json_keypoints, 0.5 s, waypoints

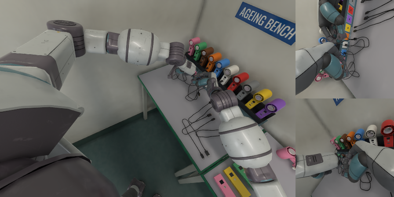R 701 98 189, 22 84 -50, 97 -25 0, 0, tips 24 47 133, 28 62 135, 9 56 79. L 726 185 161, 41 38 -83, -49 86 16, 12, tips 21 -35 153, 23 -81 155, 9 -55 93. Base. Camera 108 39 743, 48 31 -82, 54 -84 0
{"right": {"points": [674.7, -2.6, 249.9, 691.4, 100.1, 189.4, 710.8, 95.0, 189.4], "thumb": [23.9, 46.6, 133.3], "index": [28.1, 62.3, 135.4], "middle": [8.8, 55.6, 78.5]}, "left": {"points": [677.1, 139.0, 259.9, 718.3, 198.8, 163.1, 733.8, 171.4, 158.0], "thumb": [21.5, -35.4, 153.3], "index": [23.1, -80.6, 154.5], "middle": [8.9, -54.8, 93.2]}, "base": [0.0, 0.0, 0.000]}

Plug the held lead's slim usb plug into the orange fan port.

{"right": {"points": [659.0, 32.8, 269.3, 677.1, 140.4, 218.2, 696.5, 135.3, 218.3], "thumb": [25.9, 55.8, 128.6], "index": [30.5, 52.5, 129.2], "middle": [8.8, 55.3, 78.8]}, "left": {"points": [682.4, 219.1, 265.1, 682.1, 234.6, 145.0, 709.3, 218.2, 147.1], "thumb": [21.0, -34.8, 153.6], "index": [22.5, -81.4, 155.5], "middle": [8.9, -54.8, 93.4]}, "base": [0.1, 0.0, -0.001]}
